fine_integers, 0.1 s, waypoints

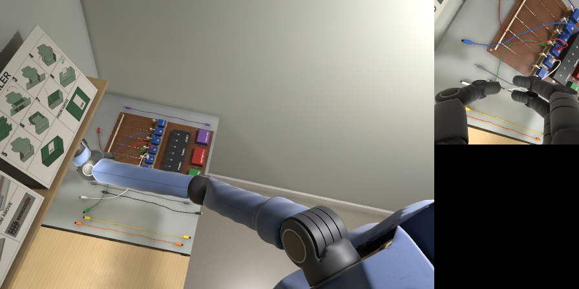R 497 -961 173, -26 -14 -96, -96 11 25, 19, tips 0 -22 158, 15 20 160, -15 20 160. Base. Camera 505 -137 1557, -32 -45 -83, -90 42 12
49745,-96061,17297,19191,-21068,-1096,1945,0,-2198,15835,1517,2005,16035,-1517,1989,15992,0,0,0

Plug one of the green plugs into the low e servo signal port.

53337,-93321,14980,16953,-23872,-1398,1877,0,-2188,15837,1517,2018,16027,-1517,1974,16023,16,-1,4
